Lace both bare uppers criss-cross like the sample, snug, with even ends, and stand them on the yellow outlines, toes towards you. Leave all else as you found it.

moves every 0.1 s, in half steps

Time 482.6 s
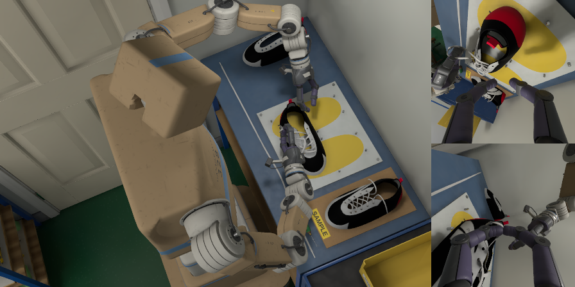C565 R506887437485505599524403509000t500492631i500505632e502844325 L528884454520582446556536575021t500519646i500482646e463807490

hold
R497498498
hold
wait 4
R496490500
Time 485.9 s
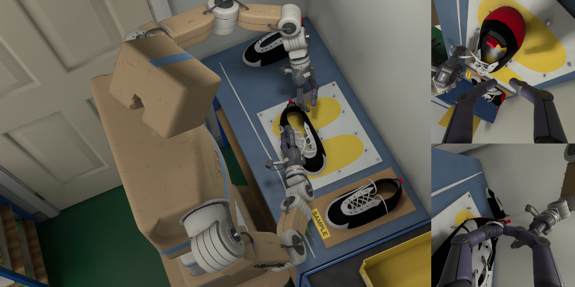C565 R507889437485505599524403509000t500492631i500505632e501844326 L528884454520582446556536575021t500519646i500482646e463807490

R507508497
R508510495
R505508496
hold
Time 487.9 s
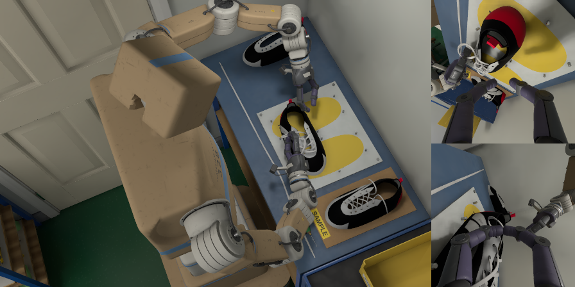C565 R510894434486505599528404508000t500492631i500505632e499845329 L528884454520582446556536575021t500519646i500482646e463807490

R504504498499508521500
R503500499500510523500
R503498502499512525500
R504502505498512527500
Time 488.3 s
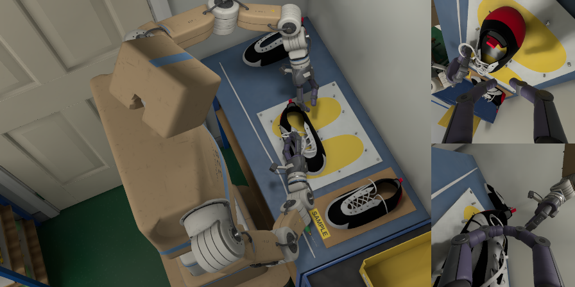C565 R511895434492503600543410506000t500492631i500505632e497846329 L528884454520582446556536575021t500519646i500482646e463807490

R503506507498510527500
R501508505499508521500
R501506503501506514500
R500504500
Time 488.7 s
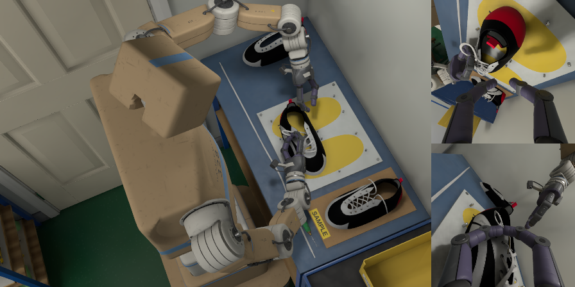C565 R512897435498503600557418504000t500492631i500505632e493847332 L528884454520582446556536575021t500519646i500482646e463807490

hold
hold
hold
L489494491512524484500
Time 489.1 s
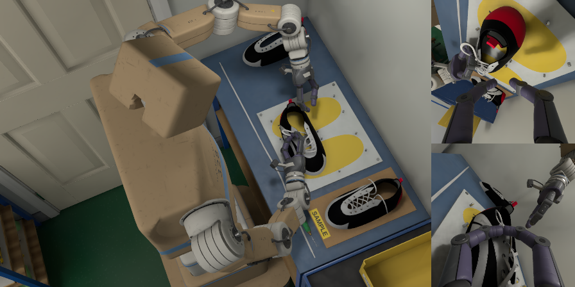C565 R512897436498503600557418504000t500492631i500505632e493847333 L528884454520582446556536575021t500519646i500482646e463807490

L479492485524548468500
L470490480532568456500
L469490478537576450500
L470490477537578450500
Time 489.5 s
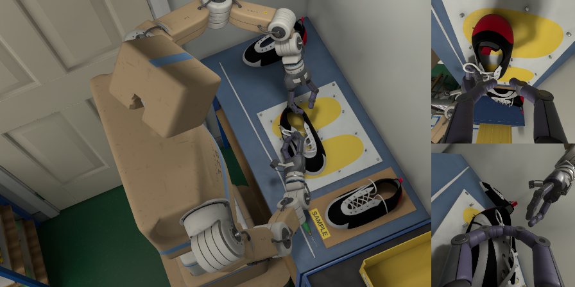C565 R512897436498503600557418504000t500492631i500505632e493847333 L523883451523586455589501546021t500519646i500482646e457806496

L470492477537576455500
L471496478538576460500
L471498478540578461500
L471498478541580464500
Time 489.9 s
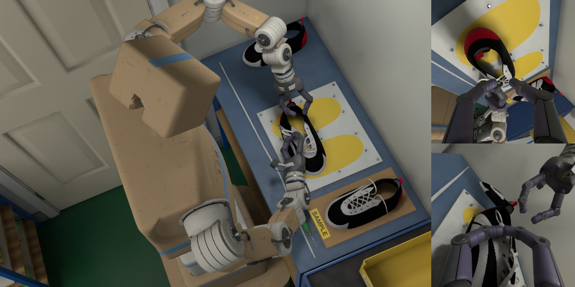C565 R512897436498503600557418504000t500492631i500505632e493847333 L517882448528589465594467490021t500519646i500482646e454803500

L470500477545582464500
L468502476549586466500
L466504475550588467500
L475502480541570476500
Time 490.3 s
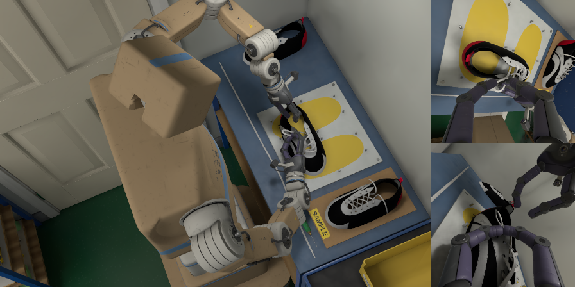C565 R512897436498503600557418504000t500492631i500505632e493847333 L512883444532591475565460435021t500519646i500482646e456800500

L484500488526544485500
L493500493511522493500
hold
hold
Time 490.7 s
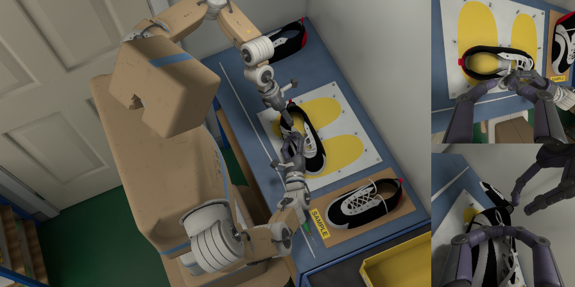C565 R512897436498503600557418504000t500492631i500505632e493847333 L509884442535592480539466414021t500519646i500482646e457800499

hold
R495490497500496488500
R491484495501490475500
R490480494501486468500
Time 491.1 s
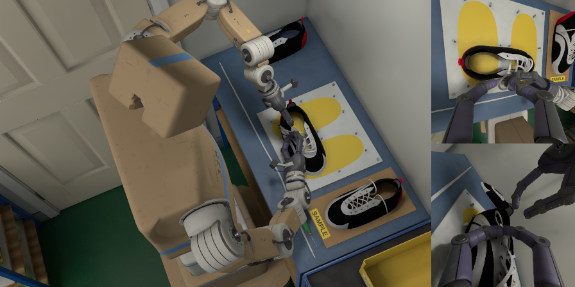C565 R511896435495503600550414505000t500492631i500505632e495846332 L509884442535592480539466415021t500519646i500482646e457800499

R489478495502484466500
R491480499503484469500
R492480502502486473500
R496486500500492484500
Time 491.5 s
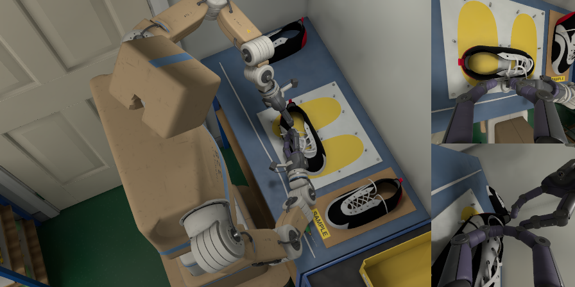C565 R509892436486505599529405509000t500492631i500505632e500844330 L509884442535592480540466415021t500519646i500482646e457800499

hold
hold
hold
R496498491
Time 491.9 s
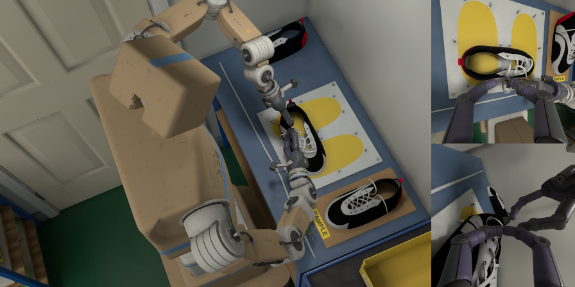C565 R509892435485505599527404509000t500492631i500505632e500844329 L509884442535592480540466415021t500519646i500482646e457800499

R495498485
R496500484
R497498486
hold
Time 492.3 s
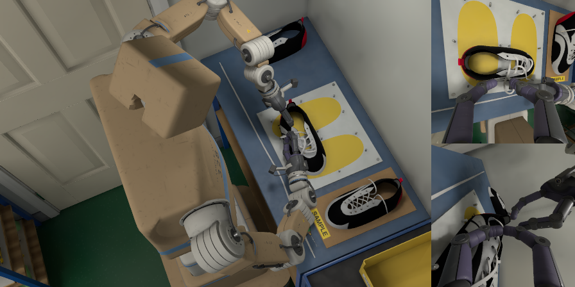C565 R509892433485505599527404509000t500492631i500505632e501845326 L509884442535592480540466415021t500519646i500482646e457800499

hold
hold
R503502499501502503500
R506506501500504507500
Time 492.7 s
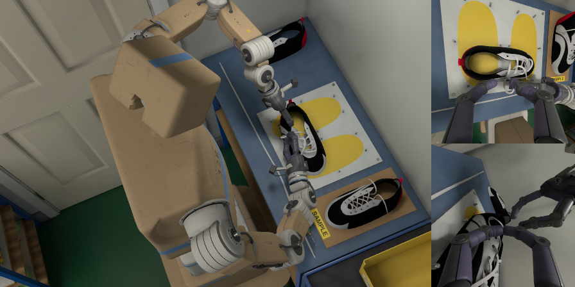C565 R509893433485505599528405509000t500492631i500505632e500845327 L509884442535592480540466415021t500519646i500482646e457800499

R505508503501506510500
R505506503499504509500
hold
R500498500499502502500
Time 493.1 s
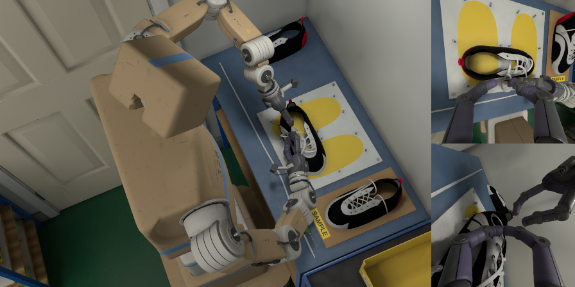C565 R510895434487504599533406509000t500492631i500505632e498845330 L509884442535592480540466415021t500519646i500482646e457800499

hold
hold
hold
R496490495501496494500
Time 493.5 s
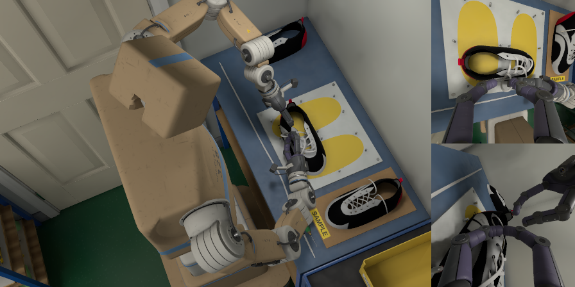C565 R510895434488505599533406508000t500492631i500505632e498845330 L509884442535592480540466415021t500519646i500482646e457800499

R491484495502494489500
R487480494502494489500
R483478497502496492500
R485476502
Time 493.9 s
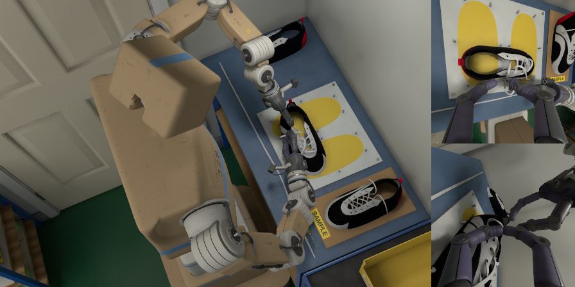C565 R508891434485504599527404508000t500492631i500505632e500845326 L509884442535592480540466415021t500519646i500482646e457800499

R484474507e514492492
R487472506e517492492
R492470505e515492491
R496478502e507496493
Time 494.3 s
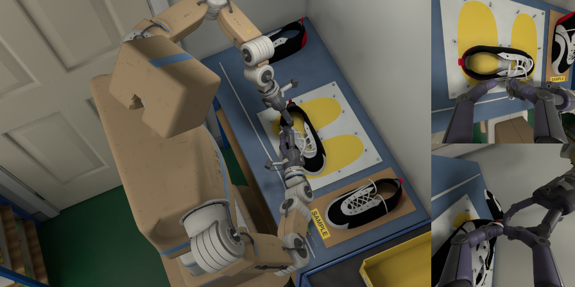C565 R506886435485504599527404508000t500492631i500505632e503844323 L509884442535592480540466415021t500519646i500482646e457800499

R497486501
hold
hold
hold
L507494504488474509500
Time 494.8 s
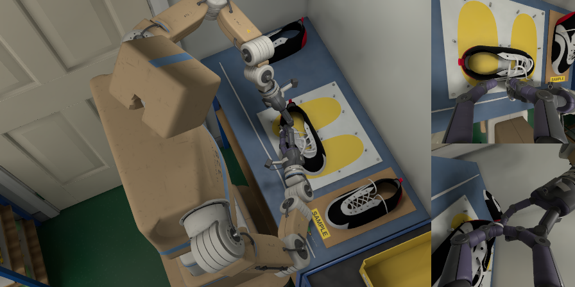C565 R506885435485504599527404508000t500492631i500505632e503844323 L509884442535592480541466415021t500519646i500482646e457800499

L517492510472448518500
L525490517458428526500
L528490519453418530500e492504505
R499496497499500506500 L529492522453416535500
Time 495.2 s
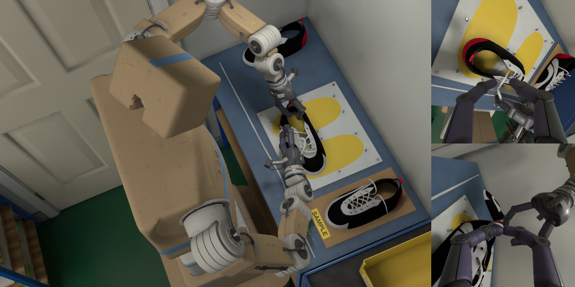C565 R506885435485504599527404508000t500492631i500505632e503844323 L515882446529591470583460460021t500519646i500482646e455801500

R501494498496502514500 L528494519458420535500
R505492499492508533500 L527496517459422536500
R507490500488514554500 L527498517461424537500
R510490499487518563500 L526498518461424542500
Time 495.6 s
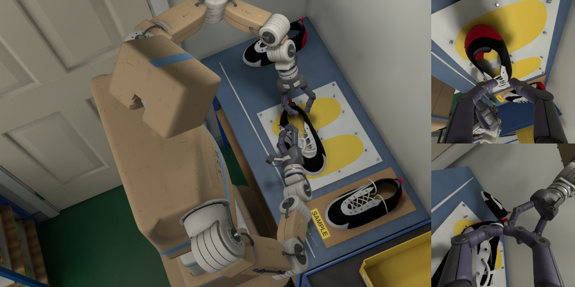C565 R508884436490507599553416511000t500492631i500505632e502845321 L521882450524588459596482520021t500519646i500482646e455804499

R507490500490518562500 L526500518463422545500
R507492500492516559500 L528502519463420550500
R507494500493516554500 L527504517464424551500
R509496501494516555500 L522504514471438543500
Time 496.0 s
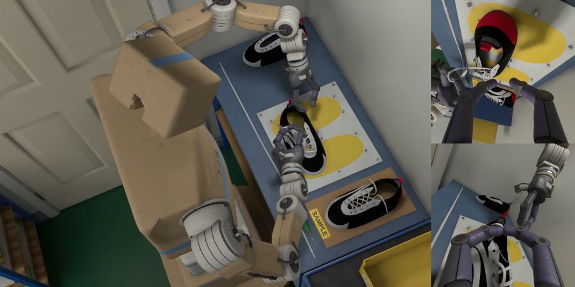C565 R510883436499510600584445506000t500492631i500505632e498847318 L527883453519583448570526567021t500519646i500482646e461806492

R509496501495518553500 L514500508482458529500
R507496500497518555500 L505498503492478514500
R505498499499518556500 L500496500498492503500
R507500500500520561500
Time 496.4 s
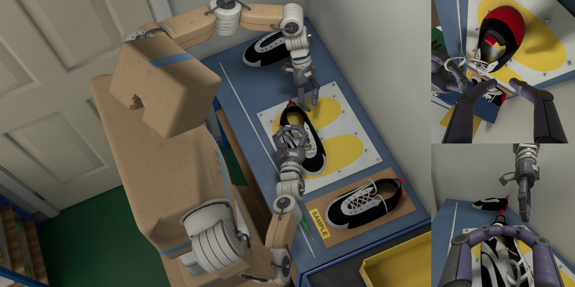C565 R512884436507512599598483495000t500492631i500505632e492850317 L528883454518582446557536574021t500519646i500482646e464806489

R509502501500522561500e473508507 L497498498
R509502501501520557500
R507500500502516543500
R503500499502510524500
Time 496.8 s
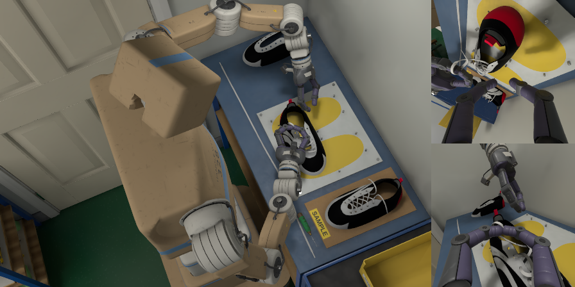C565 R514884437514515598597517483000t500492631i500505632e486851318 L528883454519582446557536574021t500519646i500482646e464806489

hold
hold
R499496497500500500500
hold
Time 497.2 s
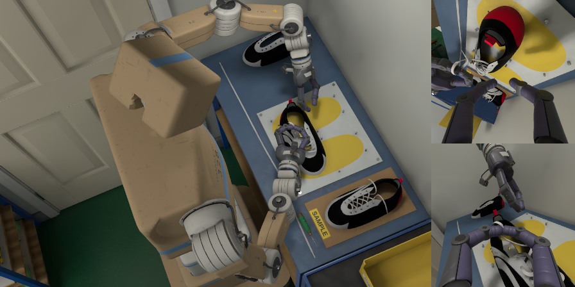C565 R514884437515515598596521482000t500492631i500505632e486852319 L528884454519582446557535574021t500519646i500482646e464806489

hold
hold
hold
L497496498
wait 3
R495496497499494483500
R490494496499488464500
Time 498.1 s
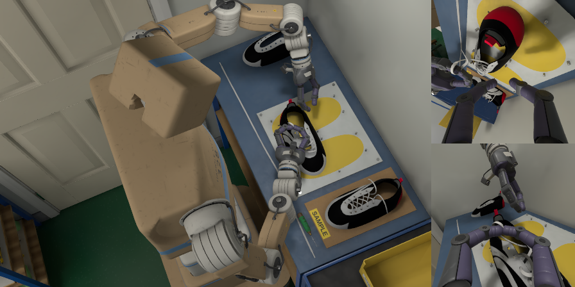C565 R513884437514515598598513484000t500492631i500505632e486852318 L528883455519582446557535574021t500519646i500482646e464806489

R489494495499484448500
R489492495500482439500
R488492497500480439500
R488494497500480439500
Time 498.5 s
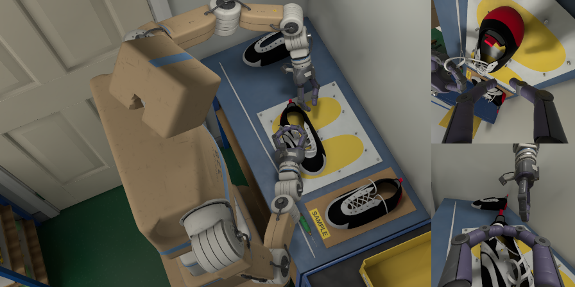C565 R511883436506511599596472497000t500492631i500505632e491850317 L528883454519582446557535574021t500519646i500482646e464806489

R488494497502482443500
R487496494502484443500
R487496494504484444500
R489496495506482445500
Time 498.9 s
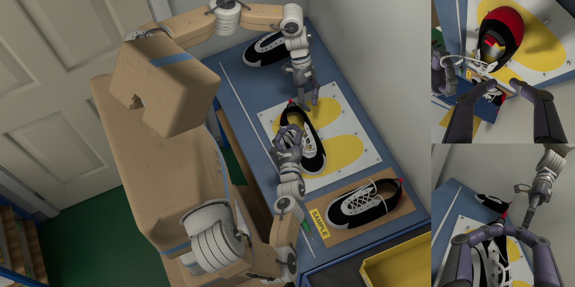C565 R509883436499509600576436507000t500492631i500505632e496848317 L528883454519582446557535574021t500519646i500482646e464806489

R488498497508480441500
R489500498511480436500e532482520
R489498498512480435500
R490498496512482442500
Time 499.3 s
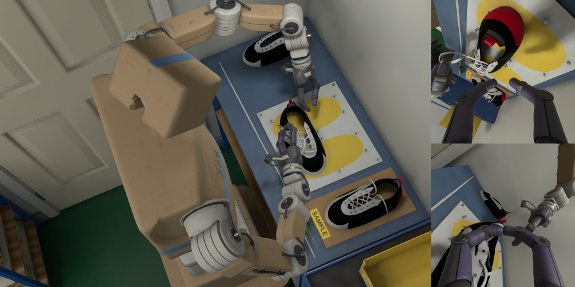C565 R506883436488506599540409510000t500492631i500505632e502845320 L528883455519582446557535574021t500519646i500482646e464806489

R496498488508486460500
R501498479504492482500
R505498473501498494500
R509502473500500500500
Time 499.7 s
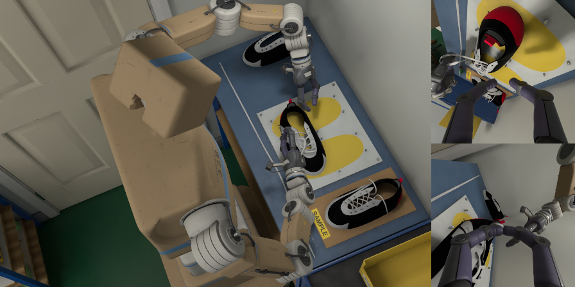C565 R507884432484505599526404509000t500492631i500505632e505843319 L528883454519582446557535574021t500519646i500482646e464806489

R509514482499500506500
R507524493497500512500
R503518499498500511500
R502508501
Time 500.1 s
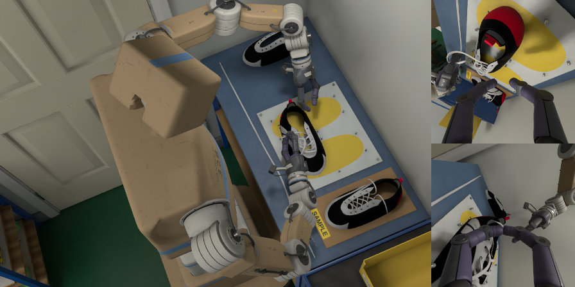C565 R508888431484505599532406510000t500492631i500505632e504844320 L528883455519582446557535574021t500519646i500482646e464806489

R500502500501500503500
R498498499
hold
hold
hold
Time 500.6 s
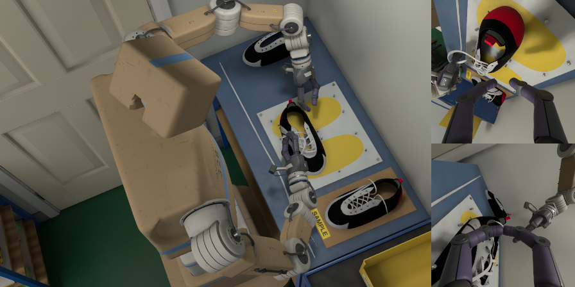C565 R508888431484505599533406510000t500492631i500505632e503844320 L528883454519582446557535574021t500519646i500482646e464806489

R501496498497506517500
R503496499493512535500
R504494500488516551500
R507494500487518560500
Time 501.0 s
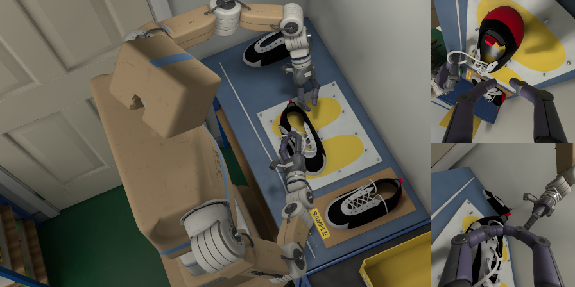C565 R510887431491507599558419511000t500492631i500505632e501845318 L528883454519582446557535574021t500519646i500482646e464806489

R509494501489518561500
R508496502491516558500
R507494504494516555500e485506498
R507492504494518555500 L497496498
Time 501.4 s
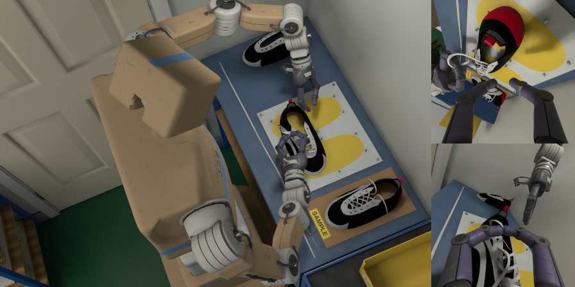C565 R512887432499510599587451506000t500492631i500505632e497847316 L528883454519582446557535574021t500519646i500482646e464806489

R510492504496518556500
R508494502497518555500
R509494505500518558500
R507492507501520564500
